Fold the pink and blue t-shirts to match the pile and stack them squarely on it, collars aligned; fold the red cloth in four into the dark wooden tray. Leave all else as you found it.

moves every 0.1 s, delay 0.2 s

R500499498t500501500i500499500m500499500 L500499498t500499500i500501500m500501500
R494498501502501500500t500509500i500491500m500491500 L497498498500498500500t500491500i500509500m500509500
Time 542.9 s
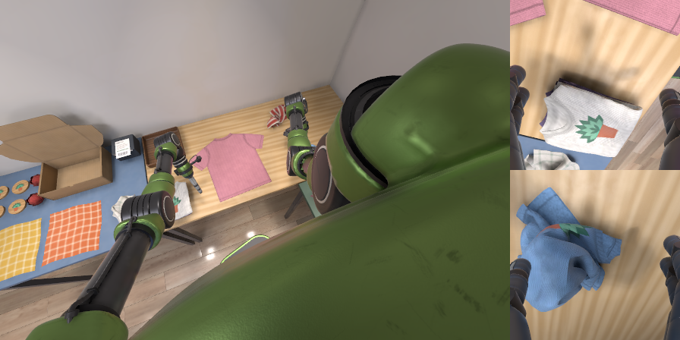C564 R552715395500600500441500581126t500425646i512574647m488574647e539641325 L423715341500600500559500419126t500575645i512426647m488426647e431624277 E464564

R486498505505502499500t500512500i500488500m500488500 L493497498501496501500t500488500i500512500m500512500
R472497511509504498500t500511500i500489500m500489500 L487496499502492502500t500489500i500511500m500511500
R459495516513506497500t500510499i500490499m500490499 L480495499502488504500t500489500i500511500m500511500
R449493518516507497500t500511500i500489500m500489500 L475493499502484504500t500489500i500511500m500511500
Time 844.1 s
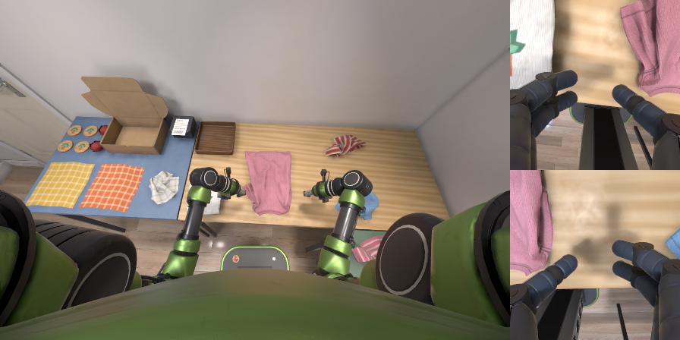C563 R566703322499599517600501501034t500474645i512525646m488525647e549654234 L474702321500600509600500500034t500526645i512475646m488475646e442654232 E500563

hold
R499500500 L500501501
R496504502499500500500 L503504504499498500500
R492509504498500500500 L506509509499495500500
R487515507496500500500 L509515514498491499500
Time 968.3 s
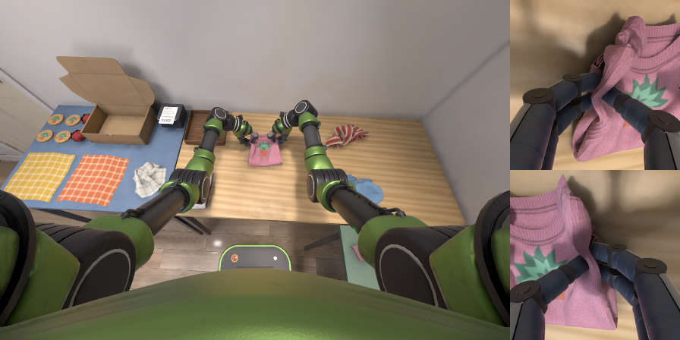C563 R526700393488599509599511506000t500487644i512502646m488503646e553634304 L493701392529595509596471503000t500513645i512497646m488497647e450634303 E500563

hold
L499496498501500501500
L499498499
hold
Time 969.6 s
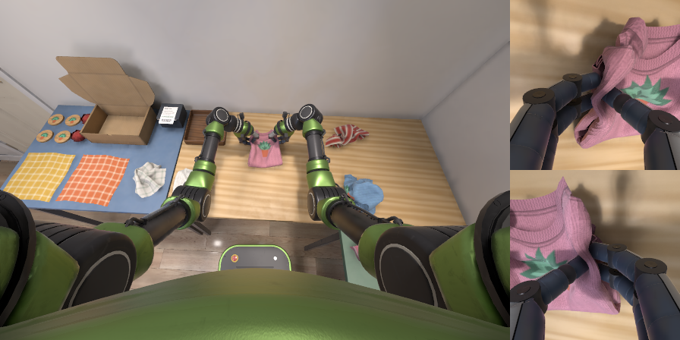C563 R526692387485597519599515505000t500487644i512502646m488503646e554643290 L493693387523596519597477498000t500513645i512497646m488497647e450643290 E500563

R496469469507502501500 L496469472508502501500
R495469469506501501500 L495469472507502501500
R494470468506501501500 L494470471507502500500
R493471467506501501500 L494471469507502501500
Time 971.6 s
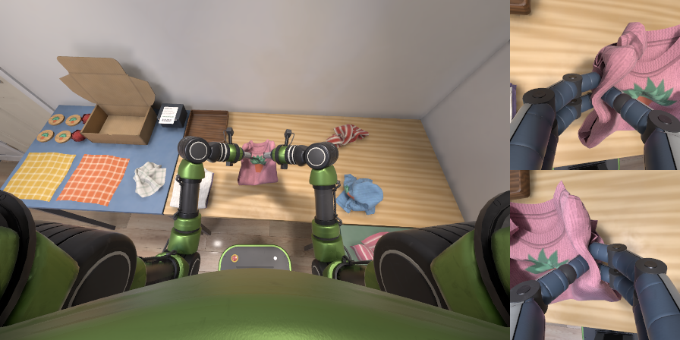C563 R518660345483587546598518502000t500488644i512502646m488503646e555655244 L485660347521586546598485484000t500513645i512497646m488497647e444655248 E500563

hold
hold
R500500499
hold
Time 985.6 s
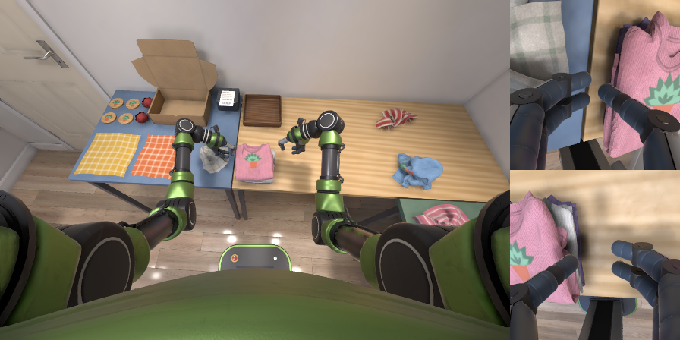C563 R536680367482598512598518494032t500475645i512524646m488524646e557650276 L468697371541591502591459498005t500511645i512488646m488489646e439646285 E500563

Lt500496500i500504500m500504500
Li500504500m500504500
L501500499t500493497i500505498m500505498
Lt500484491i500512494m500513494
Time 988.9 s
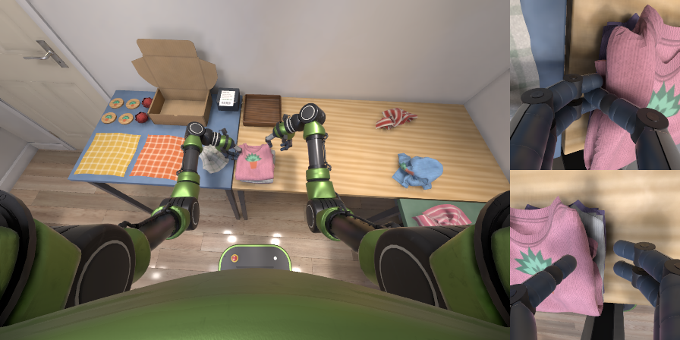C563 R522684374485599505599516497036t500473645i512526646m488526647e553646284 L477701371542591500591458500000t500498641i512499644m488499644e442646285 E500563

R484522505497497499500
R491525503
R495527500
R498524500
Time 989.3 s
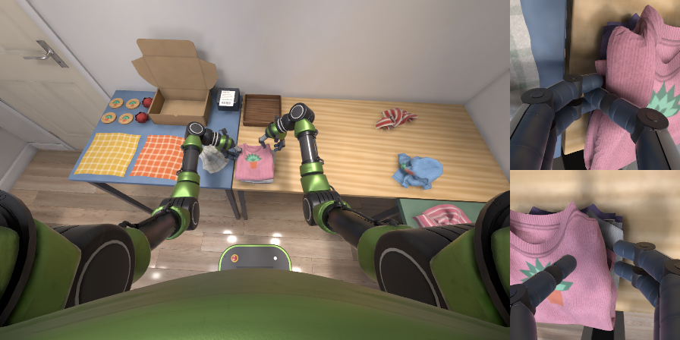C563 R516690376486599500599514499036t500473645i512526646m488526647e550644290 L477701371542591500591458500000t500498641i512499644m488499644e442646285 E500563

R500520499
R500512499
hold
R500503498
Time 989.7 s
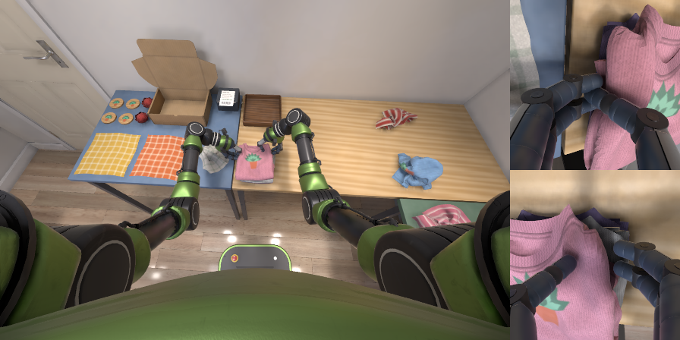C563 R515698377486599500599514500036t500473645i512526646m488526647e550643290 L477701371542591500591458500000t500498641i512499644m488499644e442646285 E500563

hold
hold
Rt500500501i500500501m500501501
Rt500502501i500498501m500499501
R499501499t500504500i500496500m500496500
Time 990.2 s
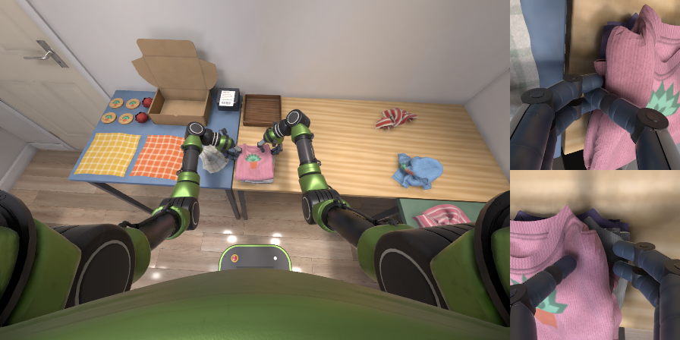C563 R515699377486599500599514500036t500473646i512526646m488525646e550643290 L477701371542591500591458500000t500498641i512499644m488499644e442646285 E500563

R498501499t500506500i500495500m500495500
R497501499t500506500i500495500m500495500
R497501499t500506500i500495500m500495500
R497501499t500506500i500495500m500495500
R497501499t500506500i500495500m500495500
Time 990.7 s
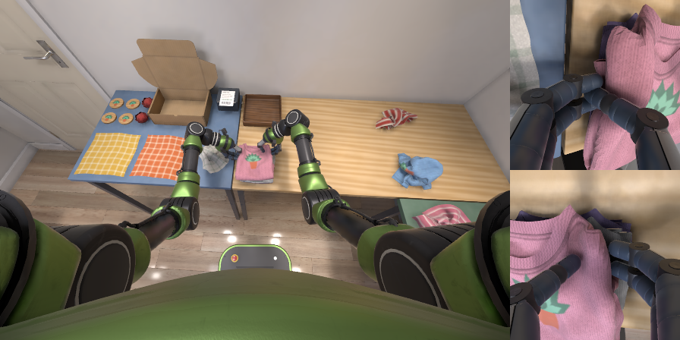C563 R515699377486599500599514500026t500478646i512521647m488521647e550643291 L477701371542591500591458500000t500498641i512499644m488499644e442646285 E500563

R497501498t500506499i500495500m500495500
R497502498500500499500t500506499i500495500m500495500
R497502498t500506500i500495500m500495500
R496502499t500501500i500495500m500495500
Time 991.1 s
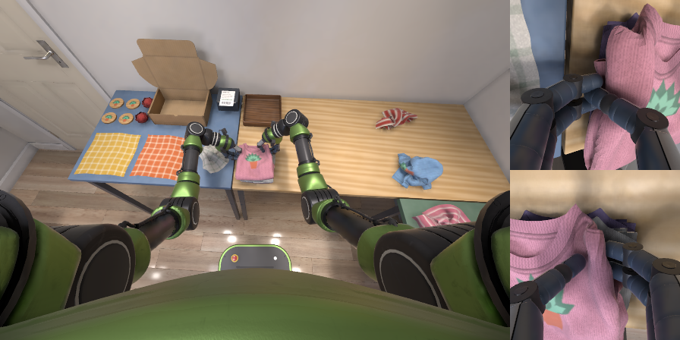C563 R513698377485599500599515500016t500483646i512515647m488515647e549643291 L477701371542591500591458500000t500498641i512499644m488499644e442646285 E500563

R497502499i500495500m500495500
R497503498i500495500m500494500
R496503498i500495500m500494500
R496503498i500494499m500494499
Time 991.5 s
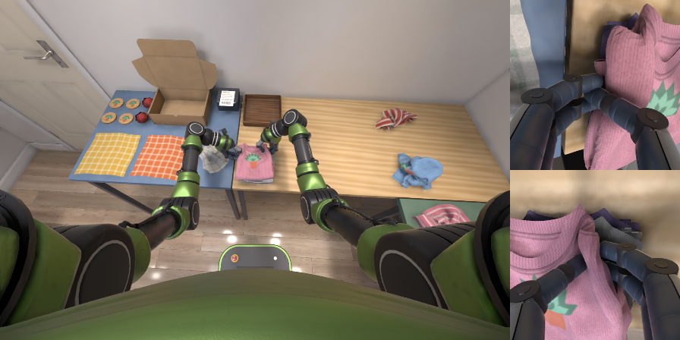C563 R512698377486599500599514500008t500485645i512510647m488511647e549643291 L477701371542591500591458500000t500498641i512499644m488499644e442646285 E500563

R496502498i500494499m500493499
Ri500494499m500493499
R498502498i500494500
Rt500501500i500498499m500496498
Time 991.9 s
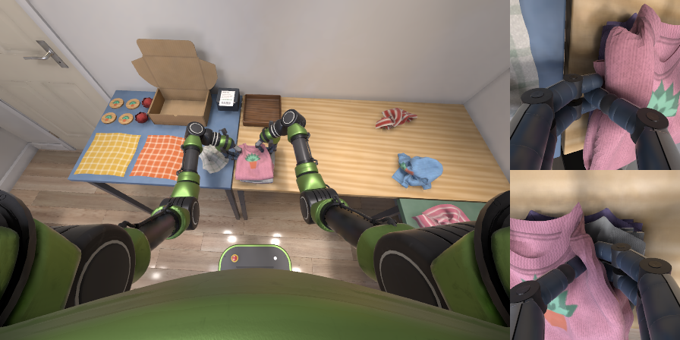C563 R511698377486599500599514500004t500486645i512506647m488507647e548643291 L477701371542591500591458500000t500498641i512499644m488499644e442646285 E500563

Rt500513495i500489495m500488494
Rt500524488i500481489m500480489
Rt500528484i500477486m500476486
hold
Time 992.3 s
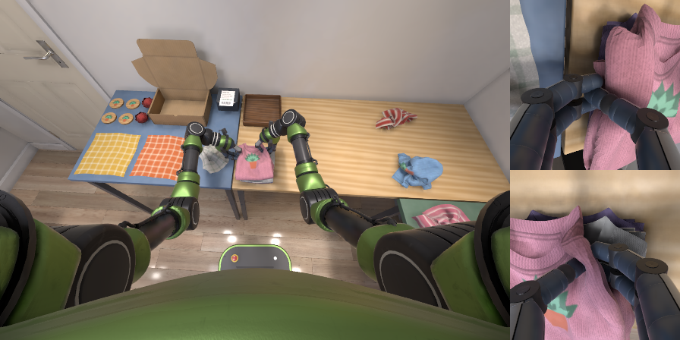C563 R511698377486599500599514500000t500487644i512504647m488505647e548643291 L477701371542591500591458500000t500498641i512499644m488499644e442646285 E500563

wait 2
Ri500479488
hold
R501500498
R501497498
R501494498 L501499499
R501490497
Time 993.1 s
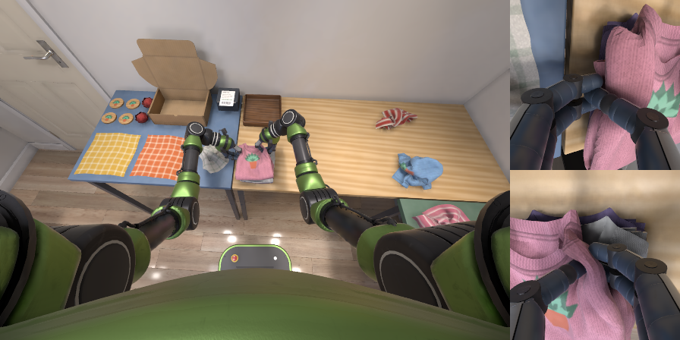C563 R511698377486599500599514500000t500488643i512502646m488504646e548643291 L477701371542591500591458500000t500498641i512499644m488499644e442646285 E500563

R502490497 L501498498
R503491497500501500500 L501498498501500500500
R505494498
R507495498500503501500t500525486 L502499499
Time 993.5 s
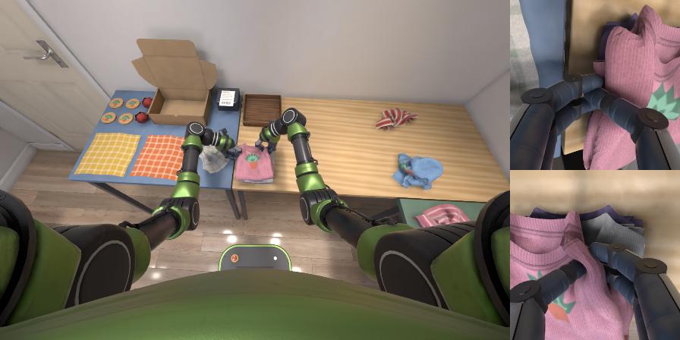C563 R511696376486599500599514500000t500489643i512502646m488503646e548643290 L477701371542591500591458500000t500498641i512499644m488499644e442646285 E500563

R510497499 L502499499
R512498499499503500500 L503499499
R512498499499503500500 L503499499
R511499499
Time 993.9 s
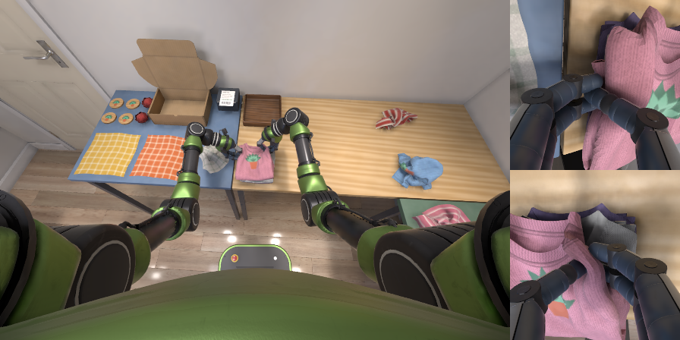C563 R513695376486599500599514497000t500489643i512502646m488503646e549644289 L477701371542591500591458500000t500498641i512499644m488499644e442646284 E500563

R508499499500502500500
L501499499
hold
hold
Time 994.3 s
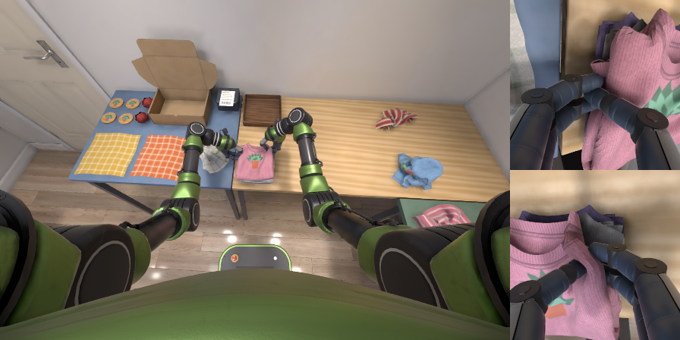C563 R517695376486599500599514495000t500489643i512502646m488503646e550644289 L478701371542591500591458500000t500498641i512499644m488499644e442646284 E500563

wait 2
R500501499t500523487i500482489m500480488 L499499499t500483490i500515492m500515492
R500502499t500510495i500496496m500494495 L497499499t500498498i500502498m500501498
R501502499t500494501i500514500m500513500 L494498499t500518504i500485502m500484502
R502501499t500486502i500521501m500520500 L491498500t500522504i500481502m500482502
R504500499t500484503i500522501m500521501 L488497500t500524504i500480502m500480502
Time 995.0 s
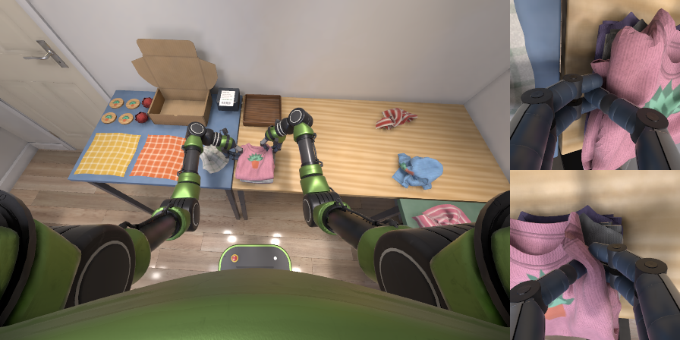C563 R517695376486599500599514494000t500489643i512503646m488504646e550644289 L478701371542591500591458500000t500499641i512498644m488498644e442646284 E500563

R504500499i500514501m500514501 L486497499
R505500499t500496500i500505500m500505500 L486495499500501501500t500509501
R505499499 L486492499500501502500t500503500
R505499499t500501500i500499500m500499500 L487488499500500504500
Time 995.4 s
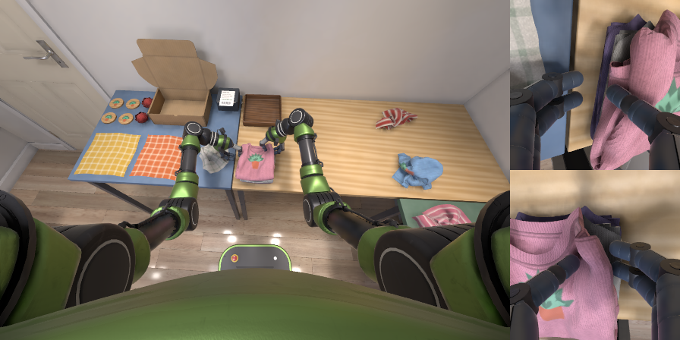C563 R518695376486599500599514494032t500475645i512524646m488524647e551644289 L474700371542591500591458500026t500522645i512478646m488479646e441646285 E500563

R505499499 L488484499500500505500
R506499499 L490481499500500506500
R506498499 L493478499500500506500
R507497499 L495477499500500507500
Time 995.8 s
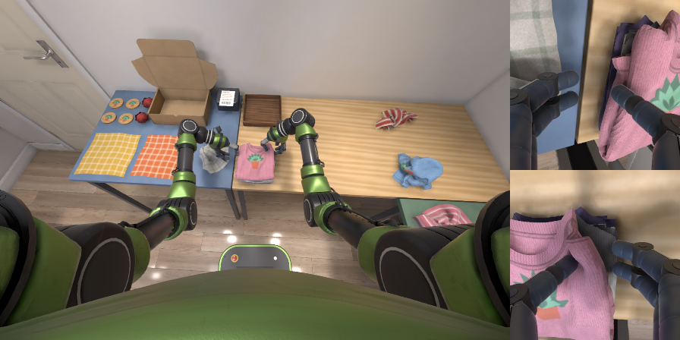C563 R519695376486599500599514494033t500475645i512525646m488525646e551644289 L470697371539592500592461500031t500525645i512476646m488476646e440646284 E500563

R507496499 L497476499500500507500
R508493499 L498476499500500507500
R509490499 L499476499500500506500
R510486499 L499477499500500506500
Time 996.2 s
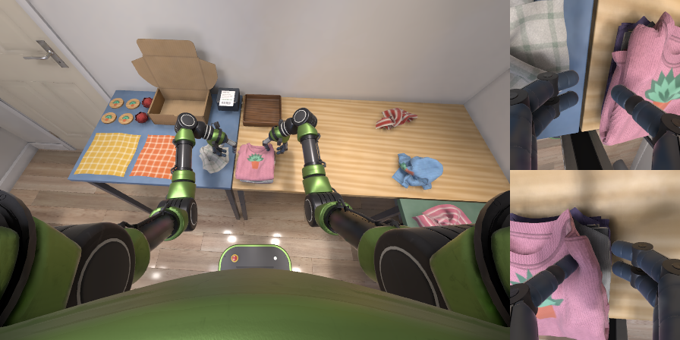C563 R521695376486599500599514494033t500475645i512524646m488524647e552644289 L468690371533594500594467500031t500525645i512476646m488476646e441646284 E500563

R511481499 L500479499500500506500
R512475499 L501481499500500505500
R513470499 L501484499500500504500
R513468499 L501488499499500503500
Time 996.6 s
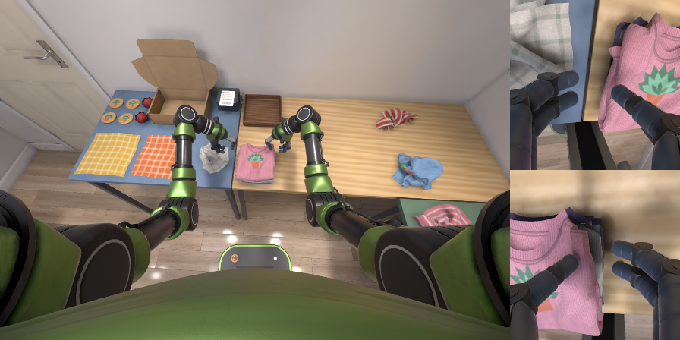C563 R524691376486599500599514494032t500475645i512524646m488524647e553644289 L467683371526597500597474500031t500525645i512476646m488476646e441646285 E500563

R512469499 L500491499500500503500
R508478499
R504487499 L500497499
hold
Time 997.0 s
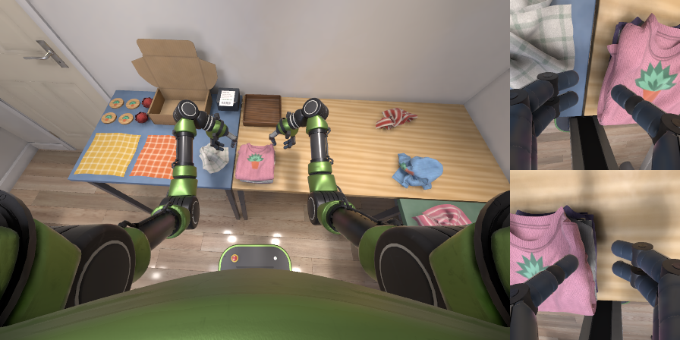C563 R528682376486599500599514494032t500475645i512524646m488524647e554644290 L467679371522598500598478500031t500525645i512476646m488476646e442645286 E500563

hold
hold
hold
R500498499 L500497499
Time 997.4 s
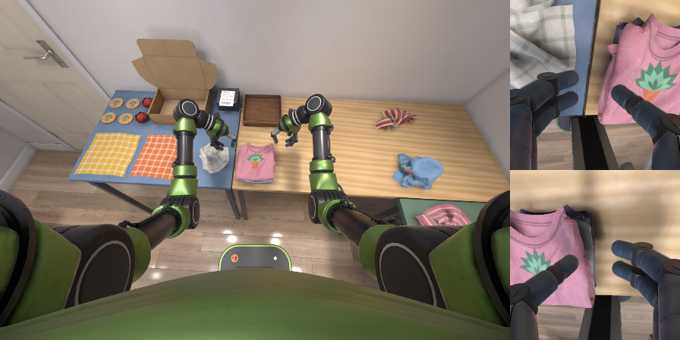C563 R529679376486599500599514494032t500475645i512524646m488524647e555643290 L467678371521598500598479500031t500525645i512476646m488476646e442645286 E500563

R500492499e500492502 L500492499e500491502
R500483499e500483502 L500483499e500482502
R500473499e500474502 L500474499e500474502
R500466498e500470503 L500466499e500470503
R500466498e500470503 L500465498e500470503
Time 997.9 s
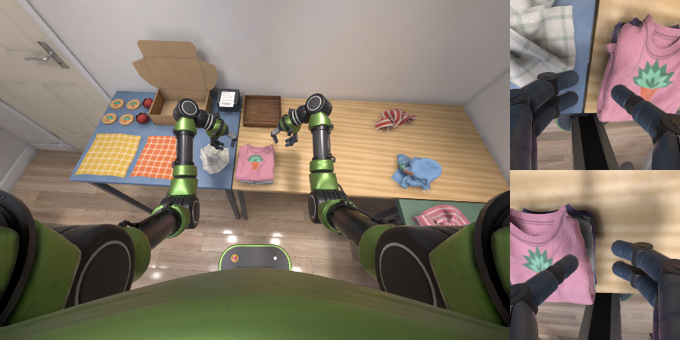C563 R529678376486599500599514494032t500475645i512524646m488524647e554644290 L467678371521598500598479500031t500525645i512476646m488476646e442646286 E500563

R500468499e500470502 L500468499e500470503
R500469499e500470502 L500469499e500470503
R500471499e500470502 L500471499e500470502
R500471499e500470502 L500471499e500470502
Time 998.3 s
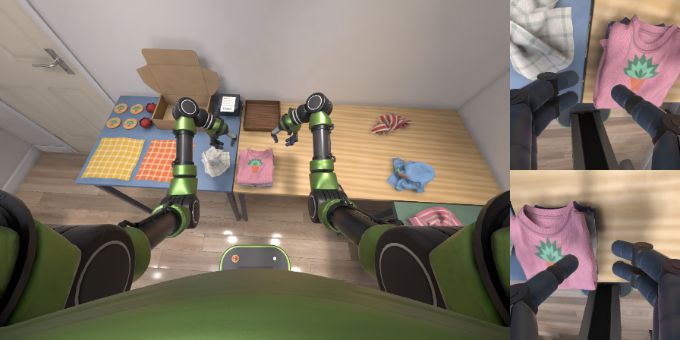C563 R529677376486599500599514494032t500475645i512524646m488524647e554644291 L467677371521598500598479500031t500525645i512476646m488476646e442646286 E500563

R500473499e500471501 L500473499e500471502
R501477499e500472501 L500478499e500472501
Re500480501 L500486499e500480501
L500493498
